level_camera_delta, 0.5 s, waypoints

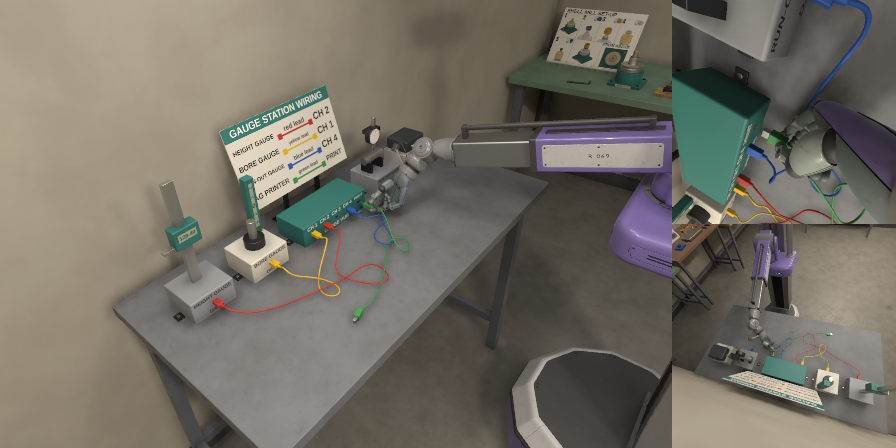R 59 815 1236, -87 15 -47, 7 98 19, 5, tips 20 54 116, 20 79 123, 3 69 124, -8 25 75, -19 28 73. Base. Camera 1720, -4 58 81, 100 6 0

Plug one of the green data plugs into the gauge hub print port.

R495501504502502503495t502521485i500483498m501493498r500500502l503501499
